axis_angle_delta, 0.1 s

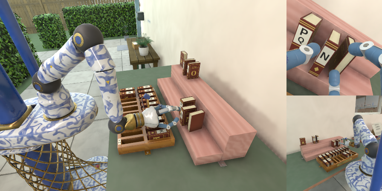R 609 -175 1001, 98 17 -7, 17 -99 -1, 47, tips 0 -31 147, 28 16 146, -27 16 147. Base. Camera 430 -666 1430, 8 83 -55, 99 -14 -7

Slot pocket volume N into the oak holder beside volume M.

position: 0.6 0.1 -0.4; rotation: -0.09 0.05 0.99 0.2; gripper: 4.7; thumb: 0.0 0.0 -0.1; index: 0.0 0.0 0.0; middle: 0.0 0.0 0.0
base: 0.0 0.0 0.0
